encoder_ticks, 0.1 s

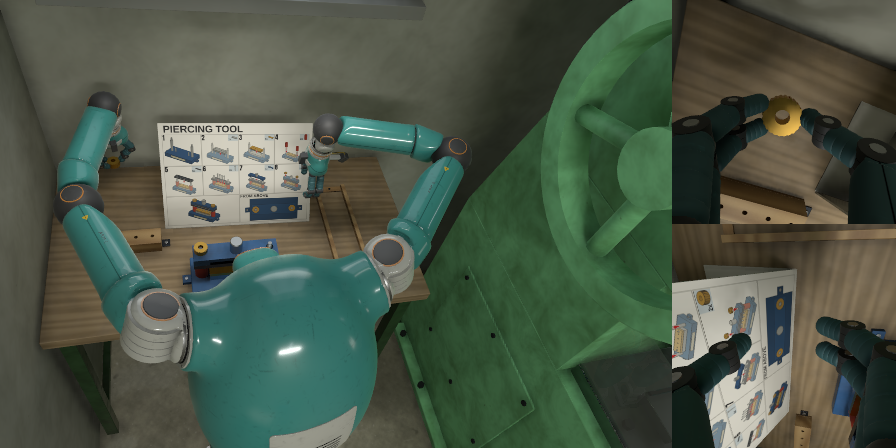R joints 95 77 -74 122 94 -83 -108, 419 -221 203, 20 1 -98, -97 11 -20, 54, tips 0 -36 146, 12 34 147, -12 35 147. L joints 88 40 -64 45 78 -81 121, 676 249 133, 23 3 -97, 14 -99 1, 25, tips 0 21 145, 12 -20 147, -12 -20 146. Torso joints 485. Base. Camera -430 243 1216, 52 -37 -77, -38 -91 18
3134,2925,1210,3433,3119,1108,825,54,0,-36,146,12,34,147,-12,35,147,3051,2499,1314,2557,2932,1124,3425,25,0,21,145,12,-20,147,-12,-20,146,485,0,0,2048

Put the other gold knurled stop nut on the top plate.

3133,2925,1210,3433,3118,1108,825,54,0,-36,146,12,34,147,-12,35,147,3064,2554,1334,2693,2953,1065,3428,10,0,5,139,12,-6,142,-12,-8,142,486,0,0,2048
